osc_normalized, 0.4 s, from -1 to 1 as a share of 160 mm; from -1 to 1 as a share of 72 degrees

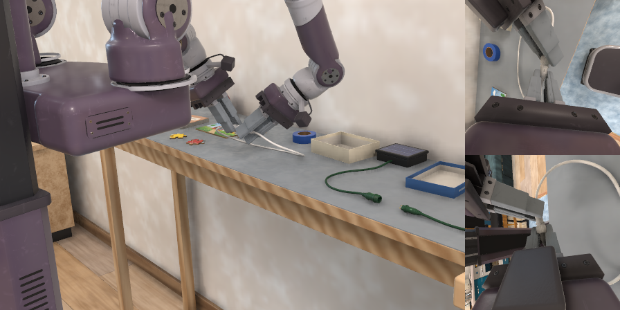R 424 -24 71, -46 64 -62, 79 -1 -61, 17. L 427 21 86, 35 -29 -89, -93 2 -38, 12. Base. Camera -501 -924 413, 67 68 -29, 70 -71 -6

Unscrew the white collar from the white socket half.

[0.017, 0.009, -0.006, -0.002, -0.358, -0.005, 1.00, 0.006, -0.006, 0.006, 0.002, 0.141, 0.000, 1.00, 0.000, 0.000, 0.000]
